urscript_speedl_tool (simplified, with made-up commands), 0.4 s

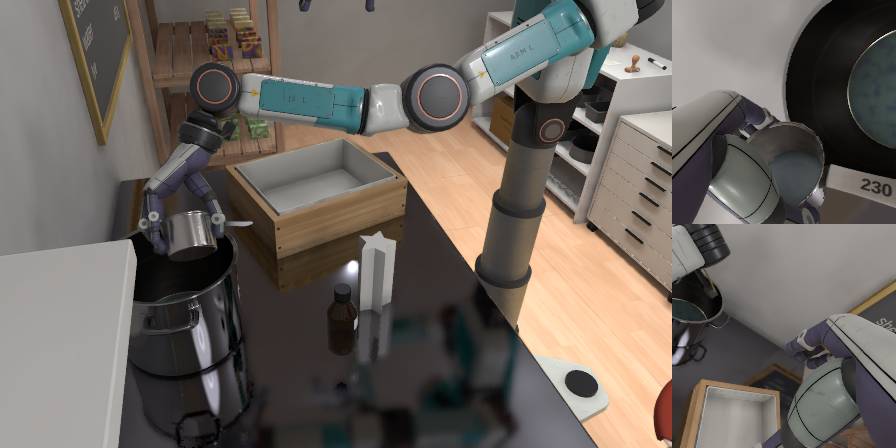R 2 209 964, 0 100 0, -100 0 -10, 93, tips 15 -10 122, 21 103 119, 4 105 123, -13 105 119, -28 101 98. L -219 468 635, 28 82 -50, 96 -21 20, 72, tips 15 -4 123, 23 -96 121, 4 -86 123, -12 -82 119, -27 -83 106. Camera 718, 0 57 82, 100 0 0

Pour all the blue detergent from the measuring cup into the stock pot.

right: speedl(in_tool([0.000, 0.000, 0.000, 0.00, 0.00, 0.00]), a=5)
right: rq_move(0)
right: set_thumb([0.000, 0.000, 0.000])
right: set_index([0.000, 0.000, 0.000])
right: set_middle([0.000, 0.000, 0.000])
right: set_ring([0.000, 0.000, 0.000])
right: set_little([0.000, 0.000, 0.000])
left: speedl(in_tool([0.004, 0.021, 0.016, 0.04, 0.69, -0.23]), a=5)
left: rq_move(99)
left: set_thumb([0.000, 0.000, 0.000])
left: set_index([0.000, 0.000, 0.000])
left: set_middle([0.000, 0.000, 0.000])
left: set_ring([0.000, 0.000, 0.000])
left: set_little([0.000, 0.000, 0.000])
